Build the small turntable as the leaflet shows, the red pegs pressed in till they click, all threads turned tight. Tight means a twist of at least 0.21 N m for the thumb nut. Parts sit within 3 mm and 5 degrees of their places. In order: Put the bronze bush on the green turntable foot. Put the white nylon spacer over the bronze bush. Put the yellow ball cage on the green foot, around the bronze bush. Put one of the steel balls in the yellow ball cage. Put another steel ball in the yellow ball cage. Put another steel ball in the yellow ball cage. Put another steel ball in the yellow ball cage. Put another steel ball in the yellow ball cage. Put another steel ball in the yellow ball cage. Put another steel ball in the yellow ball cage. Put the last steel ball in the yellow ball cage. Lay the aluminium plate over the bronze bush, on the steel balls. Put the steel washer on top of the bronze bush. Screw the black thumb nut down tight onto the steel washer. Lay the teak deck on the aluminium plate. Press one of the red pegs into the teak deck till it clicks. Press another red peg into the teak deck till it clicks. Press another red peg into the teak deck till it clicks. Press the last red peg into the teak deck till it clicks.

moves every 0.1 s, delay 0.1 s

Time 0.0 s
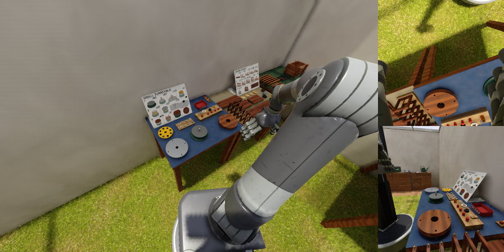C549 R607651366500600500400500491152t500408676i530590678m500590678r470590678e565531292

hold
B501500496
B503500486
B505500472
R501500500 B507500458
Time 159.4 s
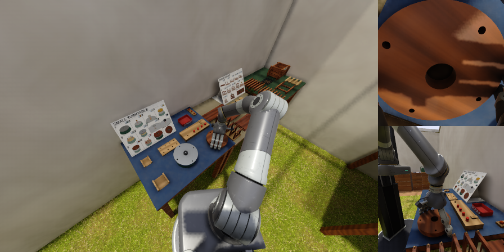C549 R561718405497600491472491405152t500392666i530597675m500600672r470595676e577579342

Ri500493503r500499500
Rt500506504i500495502m500496502r500496502
Rt500517509i500490504m500490505r500489504
Rt500528513i500484506m500484507r500483506
R500500500t500529512i500482506m500483506r500482506
R500499500i500481506m500483506r500481506
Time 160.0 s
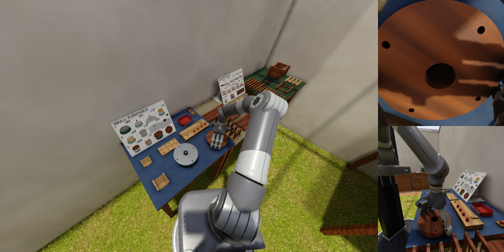C549 R561717405497600491472491404152t500396668i530594676m500598674r470593677e576579342

R500498500
R500496500
R500495500
R500495500
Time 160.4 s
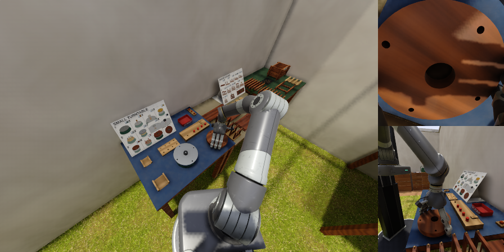C549 R561717405497600491472491404152t500397669i530593677m500597674r470592677e576578342

hold
R500497500
R500497500
hold
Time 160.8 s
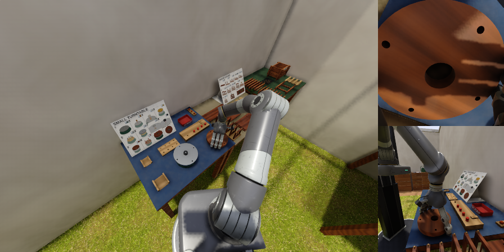C549 R561716405497600491472491405152t500397668i530593677m500597674r470592677e576578341

hold
R500498500
R500493500
R499487499
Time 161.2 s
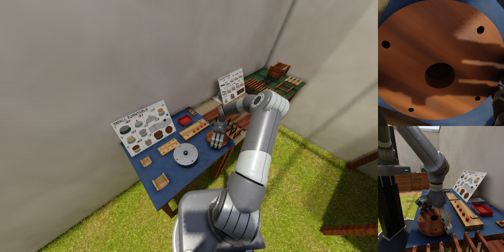C549 R561715405497600491472491405152t500397668i530593677m500597674r470592677e576578341

R495482496
R490479493
R483476490
R477474486
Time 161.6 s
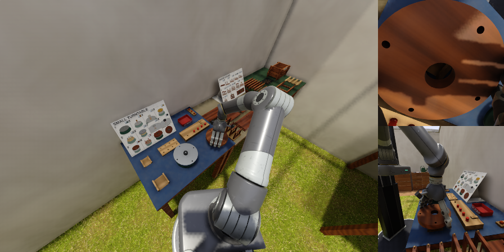C549 R556706402497600492472491405152t500397668i530593677m500597674r470592677e574569337

R471474481
R467475478t500525510i500482506m500483506
R464476477
R462478476
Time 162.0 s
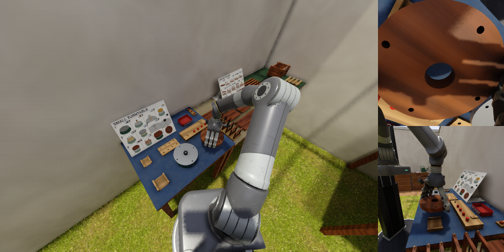C549 R544696394497600492472492404152t500396668i530592677m500597674r470592677e570561333

R461481475
R460483475
R460485474
R460487474
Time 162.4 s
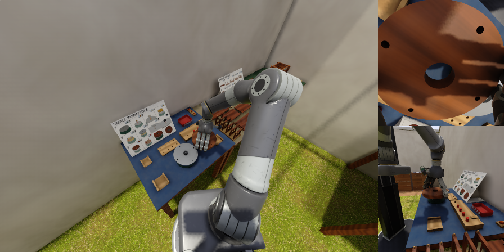C549 R527688383498600492472491405152t500396668i530592677m500597674r470592677e562551327

R459491474
R459495473
R460500474
R463505477
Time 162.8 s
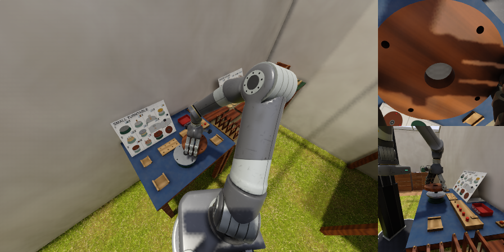C549 R509686371498600492472491405152t500396668i530592677m500597674r470592677e553545323

R470513481500501500500
R477519485
R486523490
R493524495
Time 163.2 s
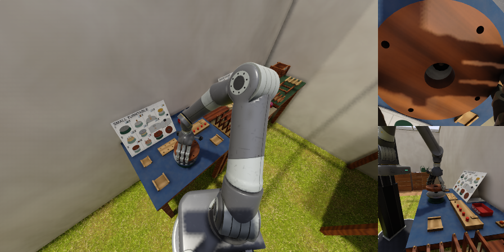C549 R496693364498600492471491405152t500396668i530592677m500597674r470592677e544546326

R498521498t500524511r500481506
R500515500
R500507500
hold
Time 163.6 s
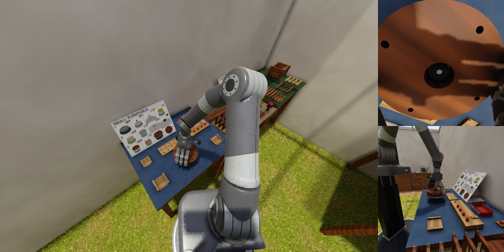C549 R495701363498600491471491405152t500395668i530592677m500596674r470591677e542552332

hold
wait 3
R500500500
R500501500
R500502500
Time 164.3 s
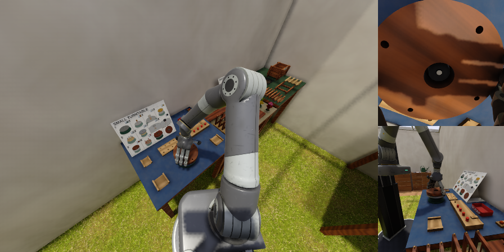C549 R495702363497600492471491405152t500395668i530591677m500596674r470591677e541552332

R500502500
R500501500
R500500500
hold
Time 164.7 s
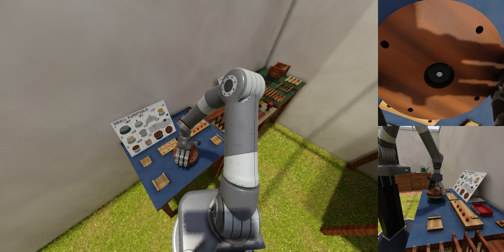C549 R495703363497600492471491405152t500395668i530591677m500596674r470591677e541553333

hold
Rt500522510i500486505m500487505r500485505
R500500500t500509504i500494502m500495502r500494502
Rt500499500i500501500m500501500r500501500
